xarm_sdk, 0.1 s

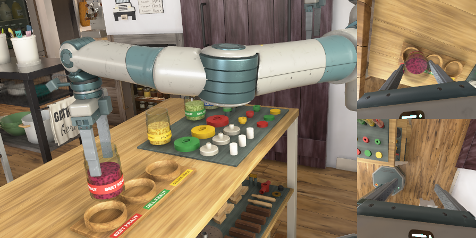R 348 -463 279, 0 0 -100, 0 -100 0, 128. L 576 653 158, 0 -1 -100, 43 -90 1, 85. Base. Camera -35 1207 532, 53 -78 -34, -84 -53 -10
right.set_servo_cartesian([348.0, -463.2, 278.5, -180.0, 0.1, 0.0])
right.set_gripper_position(850)
left.set_servo_cartesian([576.3, 652.6, 157.7, 179.7, 0.3, 25.7])
left.set_gripper_position(563)
base.move(0.0, 0.0, 0.0)

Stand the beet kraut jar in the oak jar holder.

right.set_servo_cartesian([347.9, -463.1, 278.6, -180.0, 0.2, 0.0])
left.set_servo_cartesian([570.1, 678.4, 130.1, 180.1, 0.1, 25.7])
left.set_gripper_position(505)
